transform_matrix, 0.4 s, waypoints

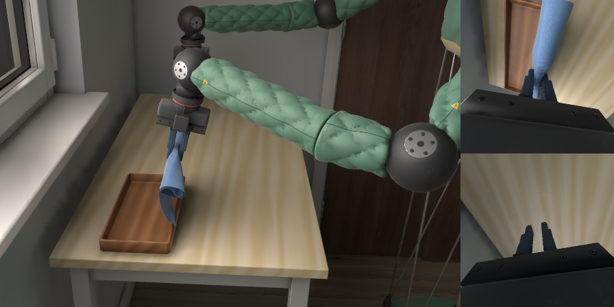R 783 -518 132, 0 0 -100, -98 20 0, 18. L 862 59 151, 20 -4 -98, -96 17 -20, 14. Base. Camera 905 1175 677, -14 -90 -42, -99 14 3
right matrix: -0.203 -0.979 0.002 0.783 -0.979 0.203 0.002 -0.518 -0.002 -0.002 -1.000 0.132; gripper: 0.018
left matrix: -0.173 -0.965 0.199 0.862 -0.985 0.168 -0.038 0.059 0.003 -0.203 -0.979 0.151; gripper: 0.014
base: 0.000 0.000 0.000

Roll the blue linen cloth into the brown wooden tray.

right matrix: -0.203 -0.979 0.002 0.783 -0.979 0.203 0.002 -0.519 -0.002 -0.002 -1.000 0.132
left matrix: -0.165 -0.965 0.206 0.867 -0.986 0.162 -0.032 0.067 -0.003 -0.208 -0.978 0.151; gripper: 0.007
